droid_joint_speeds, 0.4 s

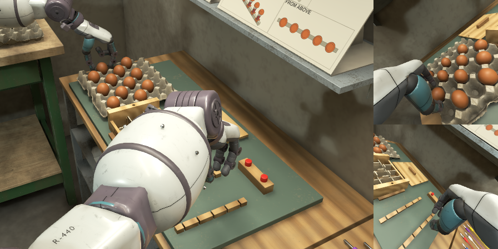R joints 123 75 -98 111 75 -52 24, 718 -383 174, 0 0 -100, 96 29 0, 19, tips 21 38 153, 30 78 155, 6 77 155. L joints 88 64 -63 99 64 -56 22, 787 378 86, 0 0 -100, -97 24 0, 29, tips 21 -24 153, 22 -92 155, 8 -54 93. Torso joints 417. Base. Camera 258 -919 801, 47 66 -58, 83 -56 2

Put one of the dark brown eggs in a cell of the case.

[0.04, 0.00, -0.06, 0.00, 0.00, 0.02, 0.00, 0.84, 0.000, 0.000, 0.000, 0.000, 0.000, 0.000, 0.000, 0.000, 0.000, -0.02, -0.01, -0.01, -0.01, -0.01, 0.02, 0.01, 0.77, 0.000, 0.000, 0.000, 0.001, 0.004, 0.001, 0.000, 0.000, 0.000, 0.002, 0.000, 0.000, 0.000]
